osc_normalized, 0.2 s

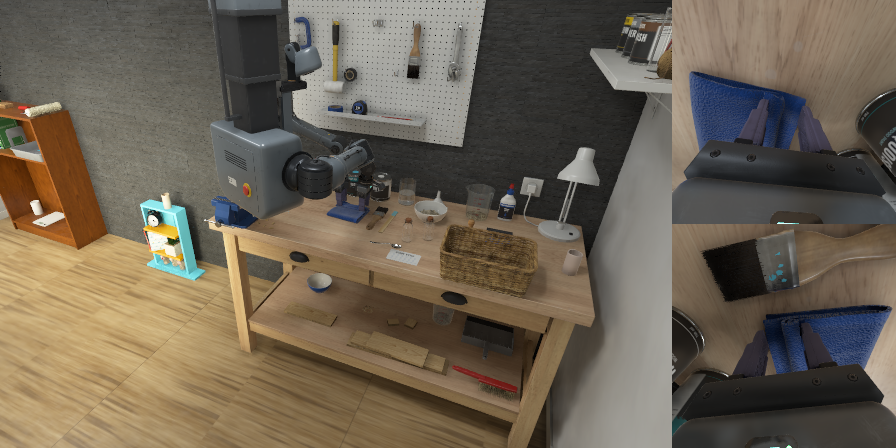R 591 63 916, 2 6 -100, -92 -40 -5, 48. L 547 172 917, 7 -3 -100, 92 40 5, 43. Base. Camera -691 -1138 1812, 59 64 -50, 74 -67 0

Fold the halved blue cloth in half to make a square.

[0.056, 0.024, 0.051, 0.039, -0.080, 0.001, -0.33, 0.056, 0.021, 0.041, 0.040, -0.087, 0.002, -0.33, 0.000, 0.000, 0.000]
